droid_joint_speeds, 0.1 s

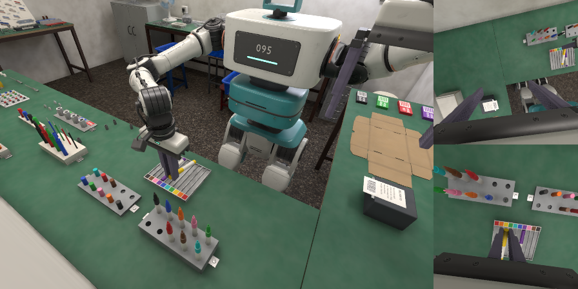R joints 72 22 -71 87 75 -102 -123, 483 -94 111, -5 0 -100, 6 -100 0, 14. L joints 151 54 -119 98 -54 108 -139, 379 311 414, 0 0 -100, 0 -100 0, 128. Torso joints 341. Base. Camera 769 253 604, -64 -42 -65, -57 82 3

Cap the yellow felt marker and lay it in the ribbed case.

[-0.19, -0.08, -0.08, -0.28, 0.08, 0.02, -0.15, 1.00, 0.01, 0.01, 0.00, 0.01, 0.00, 0.00, 0.00, 0.00, 0.000, 0.000, 0.000, 0.00]
